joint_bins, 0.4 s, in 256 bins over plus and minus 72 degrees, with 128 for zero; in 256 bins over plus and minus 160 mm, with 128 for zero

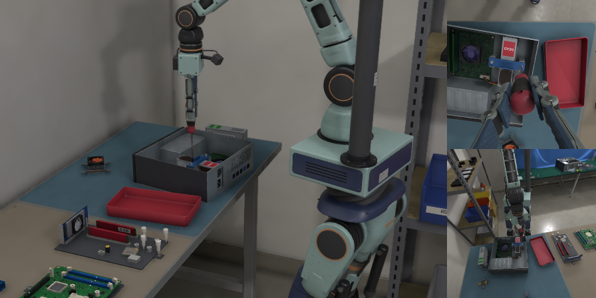R joints -10 21 5 108 -2 51 -16, 473 108 263, 0 1 -100, -51 86 1, 29. Torso joints 436. Base. Camera -775 1574 945, 56 -73 -38, -79 -61 0

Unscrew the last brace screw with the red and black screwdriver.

114 128 112 128 135 128 209 36 128 128 128 128
